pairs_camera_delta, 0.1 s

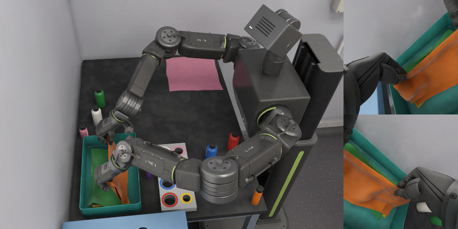R -234 103 1280, 2 68 73, -99 10 -6, 0, tips 13 31 106, 18 42 105, 6 42 106, -11 39 102, -24 40 92. L -214 225 1167, 2 68 73, 99 -10 6, 0, tips 12 -34 105, 19 -43 106, 3 -40 107, -10 -38 102, -23 -40 91. Base. Camera 1107, 3 -68 -73

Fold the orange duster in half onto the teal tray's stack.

R: position x=-13 y=+8 z=+8 rotation rx=+0.1 ry=+0.6 rz=-0.6 grip=+1 thumb thumb_x=+5 thumb_y=+41 thumb_z=-25 index index_x=-3 index_y=-23 index_z=-13 middle middle_x=-2 middle_y=-11 middle_z=-6 ring ring_x=+0 ring_y=+0 ring_z=+0 little little_x=+0 little_y=+0 little_z=+0 | L: position x=-12 y=+10 z=+7 rotation rx=+0.1 ry=+0.7 rz=-0.6 thumb thumb_x=+6 thumb_y=-36 thumb_z=-23 index index_x=-3 index_y=+22 index_z=-12 middle middle_x=+2 middle_y=+13 middle_z=-8 ring ring_x=+0 ring_y=+0 ring_z=+0 little little_x=+0 little_y=+0 little_z=+0 | base forward=+0 left=+0 turn_left=+0.0
